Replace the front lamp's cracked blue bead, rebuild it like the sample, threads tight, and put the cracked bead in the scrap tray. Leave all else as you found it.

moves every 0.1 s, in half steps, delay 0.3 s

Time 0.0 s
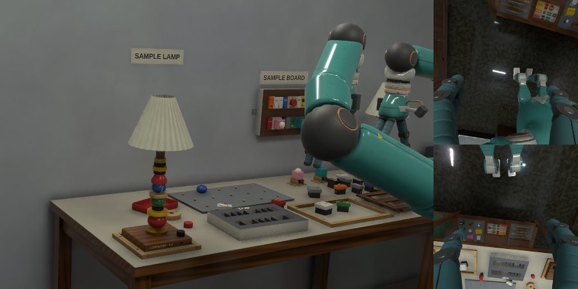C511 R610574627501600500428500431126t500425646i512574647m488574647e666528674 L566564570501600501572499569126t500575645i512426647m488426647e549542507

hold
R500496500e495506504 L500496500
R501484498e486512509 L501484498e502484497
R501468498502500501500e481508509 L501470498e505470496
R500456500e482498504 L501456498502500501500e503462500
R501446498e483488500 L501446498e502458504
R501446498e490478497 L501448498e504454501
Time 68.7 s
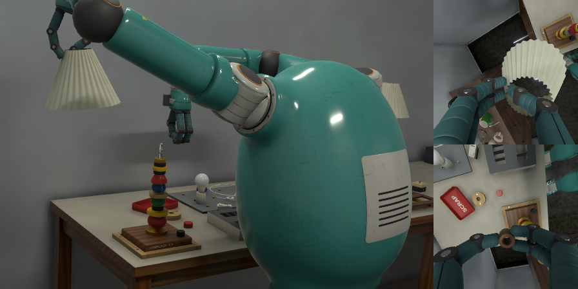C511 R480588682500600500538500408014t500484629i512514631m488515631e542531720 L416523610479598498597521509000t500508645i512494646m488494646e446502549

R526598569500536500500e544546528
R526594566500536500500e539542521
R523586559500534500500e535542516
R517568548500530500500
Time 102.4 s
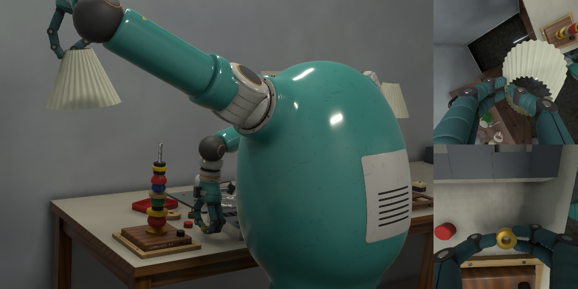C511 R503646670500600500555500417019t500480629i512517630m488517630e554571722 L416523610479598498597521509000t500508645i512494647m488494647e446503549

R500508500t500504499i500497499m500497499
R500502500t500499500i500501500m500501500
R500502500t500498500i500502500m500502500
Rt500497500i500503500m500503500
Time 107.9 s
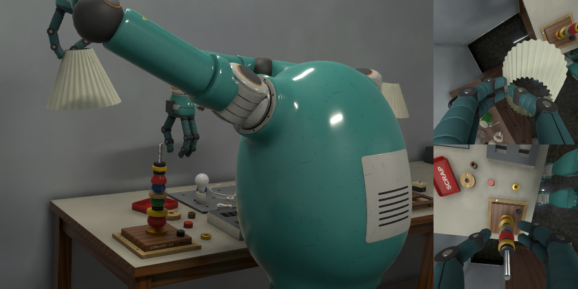C511 R481587665500600500568500427042t500468646i512527647m488527647e536537714 L417523610479598498597521509000t500508645i512494647m488494647e446503549

R472526474t500502500i500502500m500503500
R487536488t500502500i500502500m500502500
R497534498
R500522500
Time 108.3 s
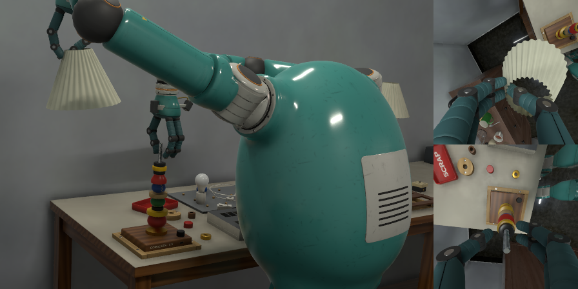C511 R471588656500600500569499427034t500472645i512524646m488524646e528536704 L416523610479598498597521509000t500508645i512494647m488494647e446503549

R500512500
hold
hold
Rt500503500i500496500m500496500
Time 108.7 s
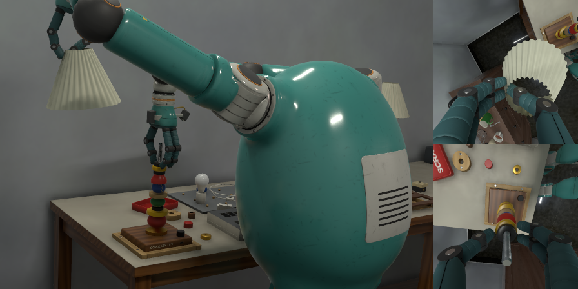C511 R470594655500600500569500427035t500473645i512526646m488525646e527540703 L417523610479598498597521509000t500508645i512494647m488494647e446503549

Rt500504500
Rt500504500i500495500m500496500
Rt500504500i500495500m500496500
Rt500504500i500496500m500496500
Rt500499500i500496500m500501500
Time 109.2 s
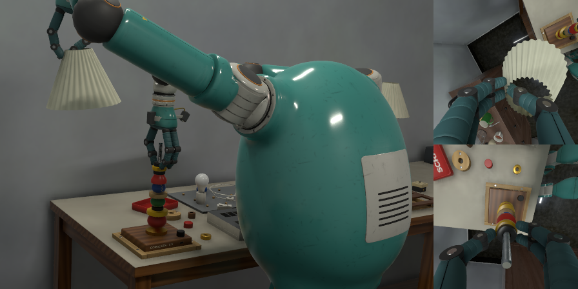C511 R470594655500600500569500427030t500476645i512523646m488523646e527540703 L417523610479598498597521509000t500508645i512494647m488494647e446503549

Rt500501500i500499500m500499500
Rt500504499i500498499m500497499
Rt500508498i500496499m500494499
Rt500507498m500495499
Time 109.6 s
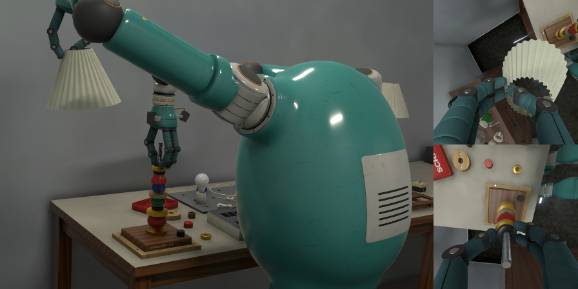C511 R470594655500600500569500427027t500477646i512520647m488522647e527540703 L417523610479598498597521509000t500508645i512494647m488494647e446503549

Ri500496499m500495499
hold
hold
R500486500
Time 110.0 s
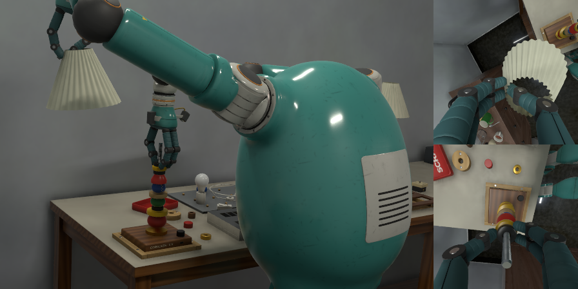C511 R470594655500600500569500427024t500479645i512519647m488521647e527540703 L416523610479598498597521509000t500508645i512494647m488494647e446503549

R500470500
R500450500
R500434500
R500428500e500452493
R504430505
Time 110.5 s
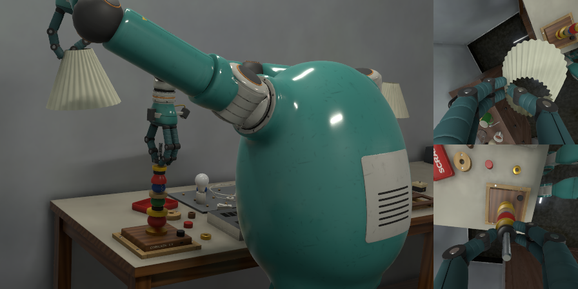C511 R470591655500600500569500427024t500479645i512519647m488521647e527538703 L416523610479598498597521509000t500508645i512494647m488494647e446503549

R511444526500508500500
R520466550501516498500
R530492574500520500500
R534514585500522500500
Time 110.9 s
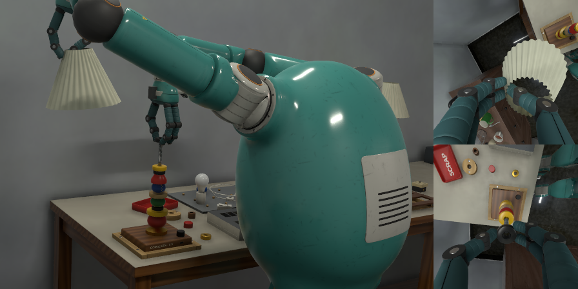C511 R470576656500600500569500427024t500479645i512519647m488521647e528529702 L417523610479598498597521509000t500508645i512494647m488494647e446502549

R528528570500526500500
R520536550500528500500
R516548542500528500500
R518560546501528498500
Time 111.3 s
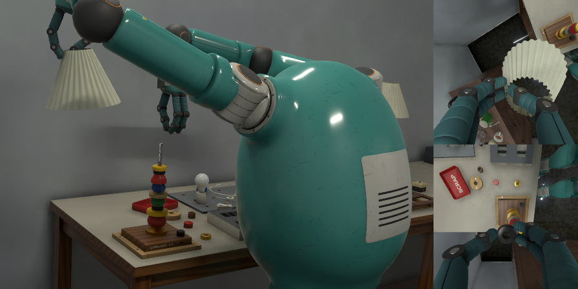C511 R475573668500600500559500420024t500479645i512519647m488521647e535529712 L416523610479598498597521509000t500508645i512494647m488494647e446502549

R522576558501530498500e538536536
R526588569500534500500e549544541
R528596573499538502500e553552539
R528598573500540500500e552554534
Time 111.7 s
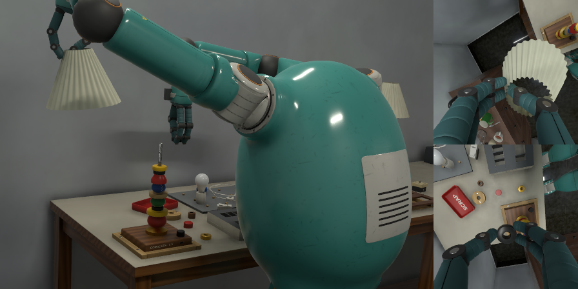C511 R480584680500600500539500408024t500479645i512519647m488521647e542536720 L416523610479598498597521509000t500508645i512494647m488494647e446502549

R528596570500538500500e550550527
R526592566500536500500e546546522
R519572554500532500500
R515554541500528500500
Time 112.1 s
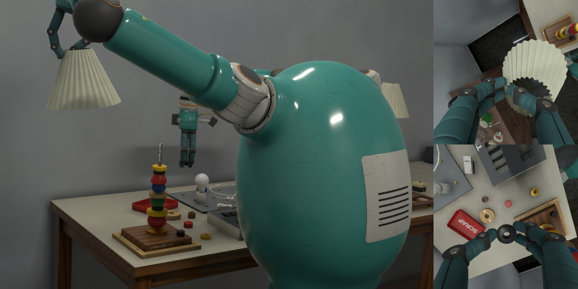C511 R486604696500600500513500401024t500479645i512519647m488521647e553546728 L417523610479598498597521509000t500508645i512494647m488494647e446502549

R512544531500522500500
R511544526500516500500 Lt500494498m500507497
R509558522500510500500
R507570520
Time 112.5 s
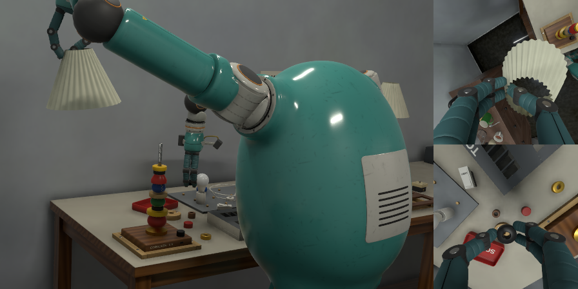C511 R490619707500600500490500400024t500479645i512519647m488521647e561555732 L417523610479598498597521509000t500508645i512494647m488494647e446502549

R505566514
R501550506
R500532500
R500522500
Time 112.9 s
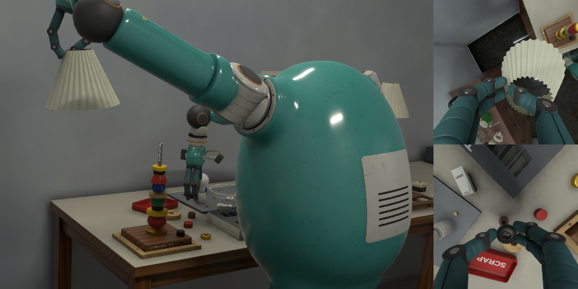C511 R493633713501600500480500402024t500479645i512519647m488521647e563561732 L417523610479598498597521509000t500509646i512494647m488494647e446502549

R500516500500500503500
R500514500t500504499m500496499
R500508500500500500500t500501500i500499500m500499500
Rt500499500i500501500m500501500
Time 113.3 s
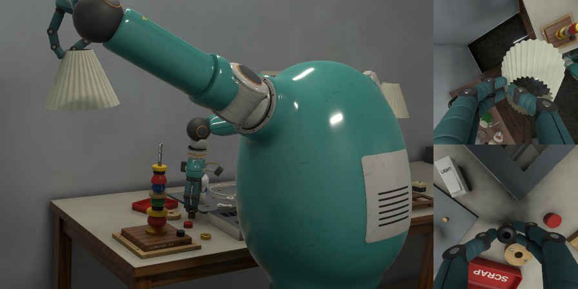C511 R493641713501600500480500402024t500479645i512519647m488521647e563565730 L417523610479598498597521509000t500509646i512494647m488494647e446502549

Rt500498500i500502500m500502500
Rt500497500i500504500m500504500
Rt500496500i500504500m500504500
Rt500497500i500505500
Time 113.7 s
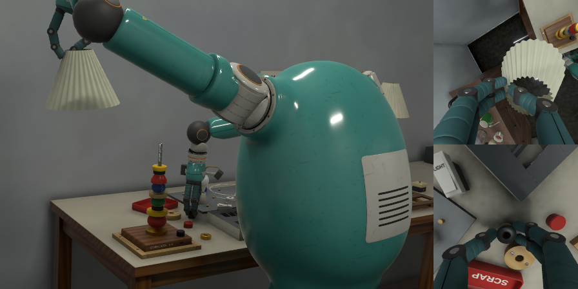C511 R493643713500600500480500402026t500477646i512520647m488522647e564566730 L416523610479598498597521509000t500509646i512494647m488494647e446502549

hold
Rt500499500
hold
hold
R500480500
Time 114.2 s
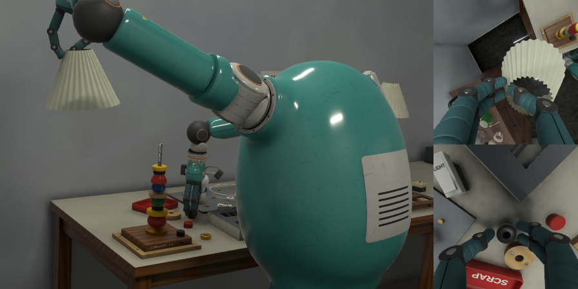C511 R493643713500600500480500402035t500474646i512525647m488526647e564566730 L416523610479598498597521509000t500509646i512494647m488494647e446502549

R500458497
R498438489
R495434479500498500500t500497500i500503500m500503500
R493446475500488500500e488466503
R493464475500478500500t500497500 Lt500493496i500505498m500506497
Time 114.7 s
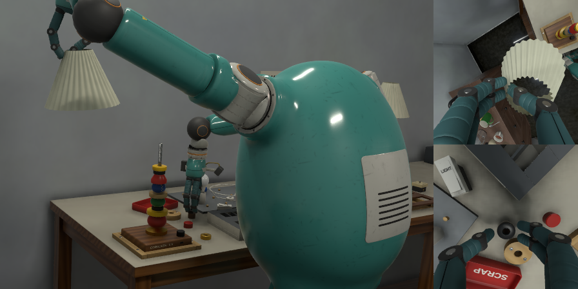C511 R493638713500600500480500402036t500473646i512526647m488526647e564564731 L416523610479598498597521509000t500509646i512494647m488494647e446502549

R493468470500474500500
R490464460498474499500
R487452448501470498500
R484444438501464498500
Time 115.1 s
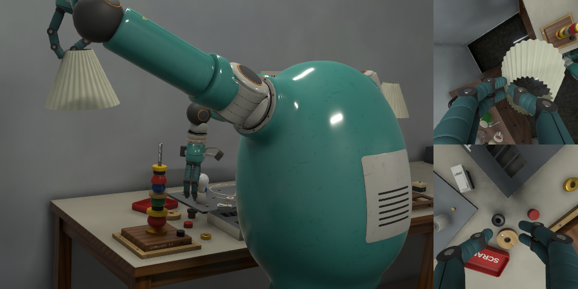C511 R492627709499600500488500401041t500471646i512528647m488529647e562558732 L416523610479598498597521509000t500509645i512494647m488494647e446502549

R483438435500462500500
R484440434500462500500
R484440434500462500500
R483438435500462500500
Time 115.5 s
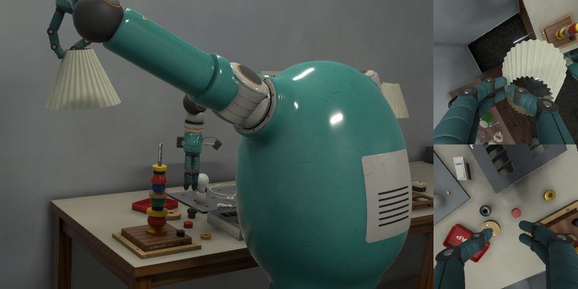C511 R489617698500600500512500401042t500470646i512529647m488529647e556553729 L417523610479598498597521509000t500509645i512494647m488495646e446502549

R482438434500462500500
R483442435500464500500
R487450443500466500500
R487458453500468500500
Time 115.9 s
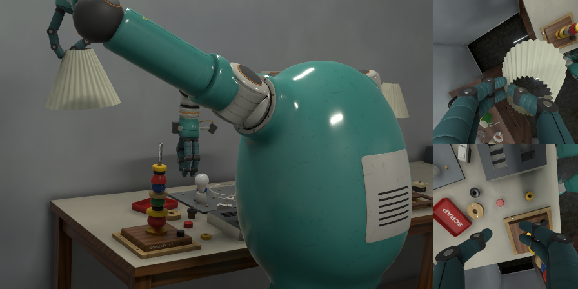C511 R486605685500600500536500407042t500470646i512529647m488529647e547546725 L417523610479598498597521509000t500509645i512494647m488495646e446502549

R487468463498474499500
R485476466500482500500
R473486455500490500500
R459492447
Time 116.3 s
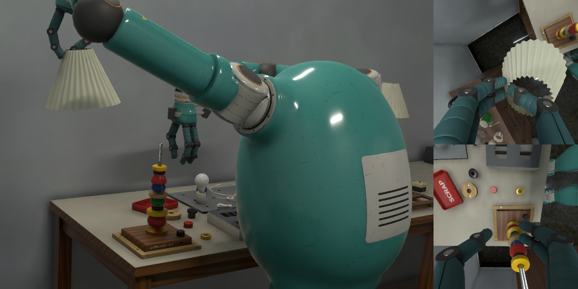C511 R482592671499600500562500422042t500470646i512529647m488529647e540540718 L416523610479598498597521509000t500509645i512494647m488495646e446502549

R454502448
R458514456500500500500
R472528474
R487536488e492510487
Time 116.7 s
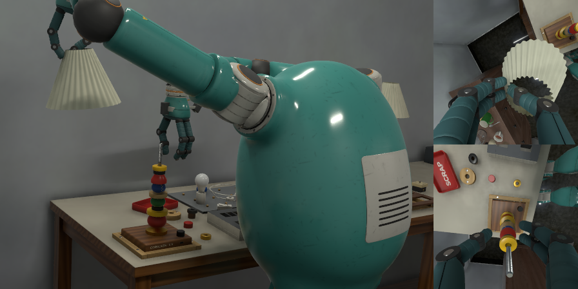C511 R477589663500600500569500427042t500470646i512529647m488529647e532538710 L417523610479598498597521509000t500509645i512494647m488495646e446502549

R495532496e498510499
R500522500
R502512501
hold
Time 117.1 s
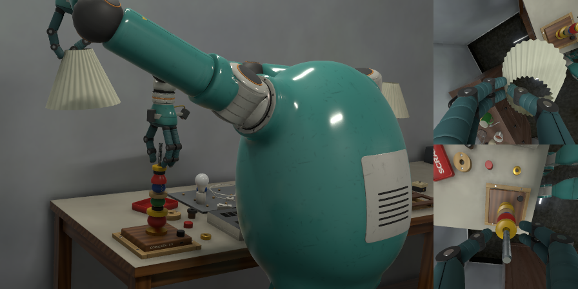C511 R470594655500600500569500427042t500470646i512529647m488529647e527539702 L416523610479598498597521509000t500509645i512494647m488495646e446502549

hold
R500500500t500505500i500495500m500494500
hold
Rt500505500i500495500m500494500
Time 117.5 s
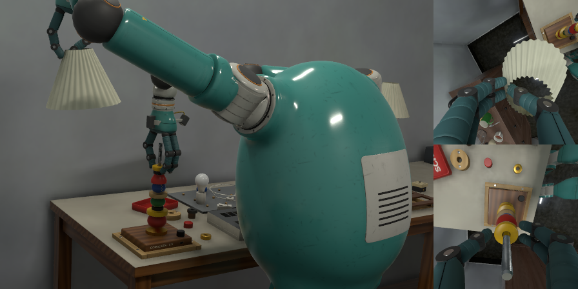C511 R470597655500600500569500427042t500470646i512529647m488529647e527541703 L416523610479598498597521509000t500509645i512494647m488495646e446503549

Rt500505500i500495500m500494500
Rt500502500i500495500m500499500
Rt500500499i500495500
Rt500503499i500499499m500496499
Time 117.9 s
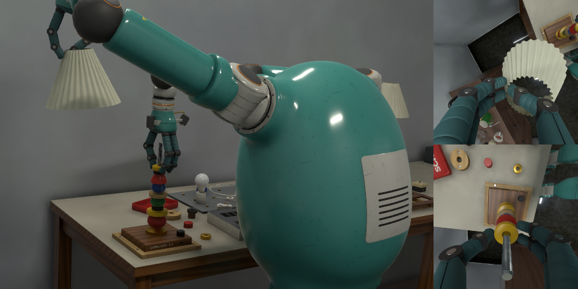C511 R470597655500600500569500427033t500474646i512525647m488524647e527541703 L416523610479598498597521509000t500509645i512494647m488495646e446503549

Rt500507498i500497499m500493498
Rt500508498i500496498m500493498
hold
hold
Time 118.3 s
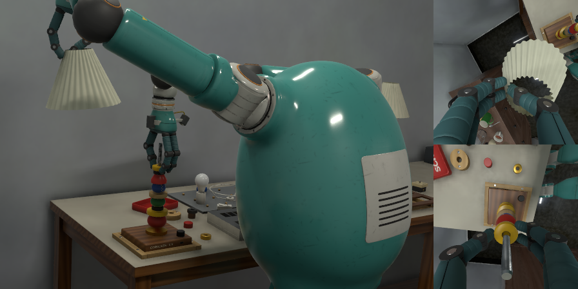C511 R470596655500600500569500427031t500474645i512522647m488524647e527541703 L417523610479598498597521509000t500509645i512494647m488495646e446503549

Rm500493498
Rt500507498
Ri500495499
Rt500508498
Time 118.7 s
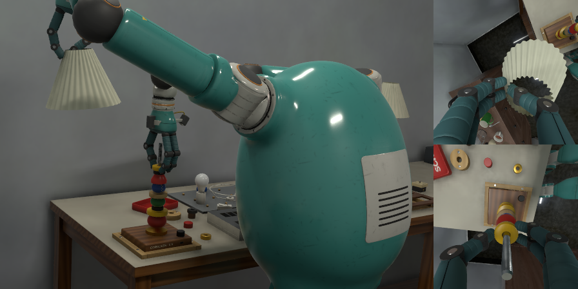C511 R470597655500600500569500427030t500476645i512522646m488523647e527541703 L416523610479598498597521509000t500509645i512494647m488495646e446503549

R500494500
R500482500
R500462500m500492498
R500446500t500508498
R500436500
R500432500
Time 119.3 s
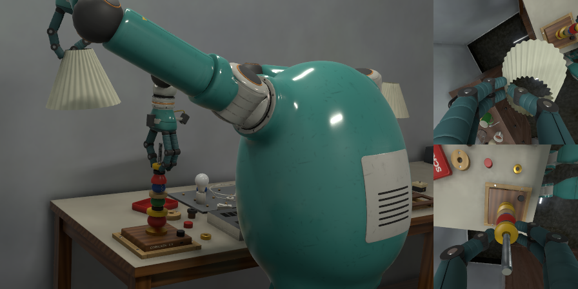C511 R470595655500600500569500427029t500476645i512522646m488523647e527540702 L416523610479598498597521509000t500509645i512494647m488495646e446503549

R502432504t500509498i500494499
R506434512500504500500
R515450534500510500500i500494498
R523476559500518500500t500509497 Lt500493497i500506497m500505498
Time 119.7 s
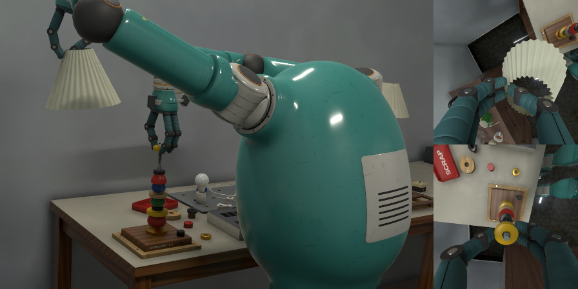C511 R470582655500600500569500427029t500476645i512522646m488523647e527533702 L417523610479598498597521509000t500509645i512494647m488495646e446503549

R528502576500522500500e541500555
R530522577500522500500
R527534565500522500500
R520538547500526497500
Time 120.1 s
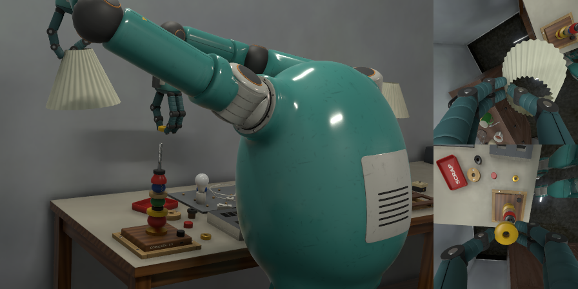C511 R472571662500600500563500422029t500476646i512522647m488523647e531528707 L416523610479598498597521509000t500509645i512494647m488495646e446503549

R516542539501528498500
R517556545500528500500
R521572555500530500500
R524582565500534500500
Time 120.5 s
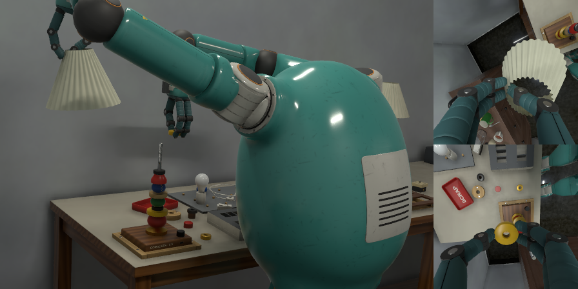C511 R478577676500600500548500412029t500476645i512522646m488523647e539532717 L417523610479598498597521509000t500509645i512494646m488494646e446502549

R526588569500536500500
R528590570500538500500e551544535
R527586567500536500500
R524582565500534500500
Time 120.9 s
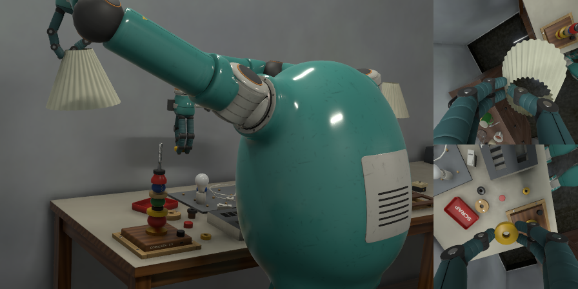C511 R483592688500600500527500404029t500476645i512522646m488523647e547540724 L417523610479598498597521509000t500509645i512494646m488494646e446502549

R520570557500532500500
R516552542500530500500
R511540528500524500500
R509540524502516501500
